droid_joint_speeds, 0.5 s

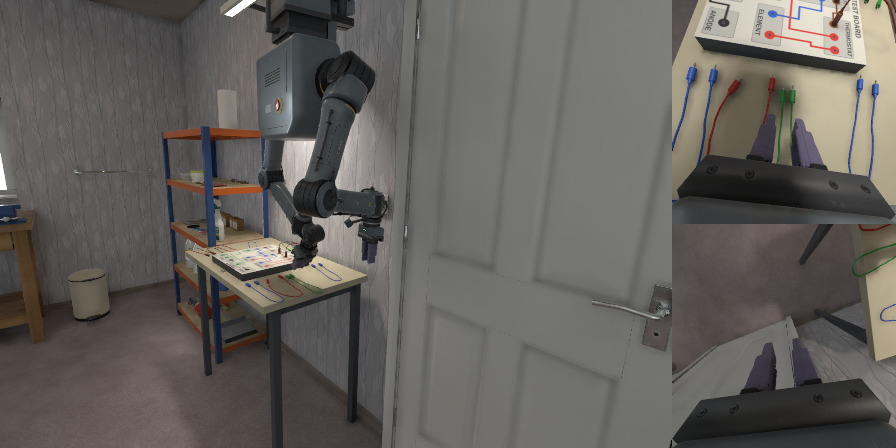R joints -27 9 -20 115 -25 -88 49, 218 -118 989, -4 3 -100, 4 100 3, 25. L joints 0 29 -82 90 7 -100 -11, 93 217 884, -5 62 -78, 100 9 1, 25. Torso joints 716. Base. Camera -493 -1053 1355, 51 84 -20, 85 -52 2

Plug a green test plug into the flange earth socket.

[0.00, 0.00, 0.00, 0.00, 0.00, 0.00, 0.00, 0.73, 0.00, -0.01, -0.02, -0.03, -0.01, -0.03, 0.01, 0.73, 0.000, 0.000, 0.000, 0.000]
